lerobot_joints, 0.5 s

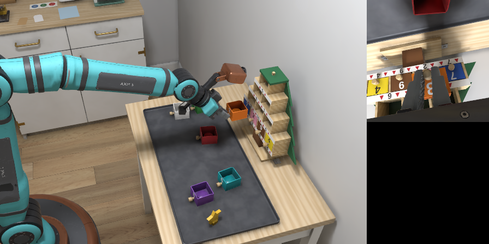R joints -10 3 109 -6 25 7, 809 129 141, 68 8 -73, -13 99 0, 12. Camera 487 -849 1050, 13 72 -68, 98 -18 -1
{"j1.pos": -10.5, "j2.pos": 3.3, "j3.pos": 108.6, "j4.pos": -5.5, "j5.pos": 25.1, "j6.pos": 7.2, "grip.pos": 11}

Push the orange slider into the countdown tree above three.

{"j1.pos": -12.5, "j2.pos": 5.5, "j3.pos": 103.7, "j4.pos": -10.7, "j5.pos": 28.4, "j6.pos": 14.5, "grip.pos": 7}
